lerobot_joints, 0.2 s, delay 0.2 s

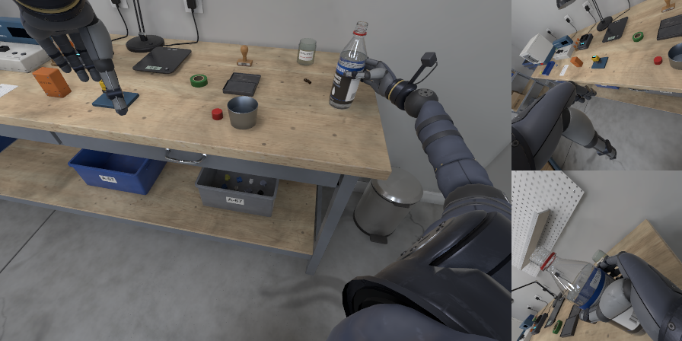R joints 7 58 21 61 128 -33 12, 571 -680 125, 83 55 0, 55 -83 0, 72, tips 15 0 124, 21 86 125, 4 88 125, -12 87 122, -27 86 109. L joints 114 10 -81 90 77 -97 78, 518 -52 277, 0 0 -100, -100 0 0, 96, tips 15 12 123, 21 -106 124, 4 -106 125, -13 -107 122, -28 -104 102. Torso joints 657. Camera 116 -44 468, 56 -37 -74, -55 -84 0
{"right_j1.pos": 6.8, "right_j2.pos": 57.8, "right_j3.pos": 21.4, "right_j4.pos": 60.9, "right_j5.pos": 128.1, "right_j6.pos": -33.0, "right_j7.pos": 11.7, "right_grip.pos": 75, "right_thumb_x.pos": 15.1, "right_thumb_y.pos": -0.1, "right_thumb_z.pos": 124.3, "right_index_x.pos": 20.9, "right_index_y.pos": 85.5, "right_index_z.pos": 125.3, "right_middle_x.pos": 4.1, "right_middle_y.pos": 87.7, "right_middle_z.pos": 125.4, "right_ring_x.pos": -12.4, "right_ring_y.pos": 87.4, "right_ring_z.pos": 121.6, "right_little_x.pos": -27.4, "right_little_y.pos": 86.0, "right_little_z.pos": 108.8, "left_j1.pos": 114.3, "left_j2.pos": 9.7, "left_j3.pos": -80.6, "left_j4.pos": 89.6, "left_j5.pos": 77.4, "left_j6.pos": -97.0, "left_j7.pos": 78.1, "left_grip.pos": 100, "left_thumb_x.pos": 15.0, "left_thumb_y.pos": 12.0, "left_thumb_z.pos": 123.1, "left_index_x.pos": 21.1, "left_index_y.pos": -105.6, "left_index_z.pos": 124.2, "left_middle_x.pos": 4.0, "left_middle_y.pos": -106.2, "left_middle_z.pos": 125.3, "left_ring_x.pos": -12.6, "left_ring_y.pos": -106.9, "left_ring_z.pos": 121.5, "left_little_x.pos": -28.2, "left_little_y.pos": -104.4, "left_little_z.pos": 102.2, "t1.pos": 657.5}

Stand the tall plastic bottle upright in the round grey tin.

{"right_j1.pos": 6.7, "right_j2.pos": 58.0, "right_j3.pos": 21.3, "right_j4.pos": 61.0, "right_j5.pos": 128.0, "right_j6.pos": -32.9, "right_j7.pos": 12.0, "right_grip.pos": 52, "right_thumb_x.pos": 17.2, "right_thumb_y.pos": 35.7, "right_thumb_z.pos": 121.4, "right_index_x.pos": 20.3, "right_index_y.pos": 67.6, "right_index_z.pos": 124.4, "right_middle_x.pos": 4.1, "right_middle_y.pos": 78.2, "right_middle_z.pos": 124.4, "right_ring_x.pos": -12.2, "right_ring_y.pos": 82.5, "right_ring_z.pos": 121.6, "right_little_x.pos": -27.3, "right_little_y.pos": 81.0, "right_little_z.pos": 109.8, "left_j1.pos": 114.3, "left_j2.pos": 9.6, "left_j3.pos": -80.6, "left_j4.pos": 89.6, "left_j5.pos": 77.4, "left_j6.pos": -97.0, "left_j7.pos": 78.1, "left_grip.pos": 100, "left_thumb_x.pos": 15.0, "left_thumb_y.pos": 12.0, "left_thumb_z.pos": 123.1, "left_index_x.pos": 21.1, "left_index_y.pos": -105.6, "left_index_z.pos": 124.2, "left_middle_x.pos": 4.0, "left_middle_y.pos": -106.2, "left_middle_z.pos": 125.3, "left_ring_x.pos": -12.6, "left_ring_y.pos": -106.9, "left_ring_z.pos": 121.5, "left_little_x.pos": -28.2, "left_little_y.pos": -104.4, "left_little_z.pos": 102.2, "t1.pos": 657.5}
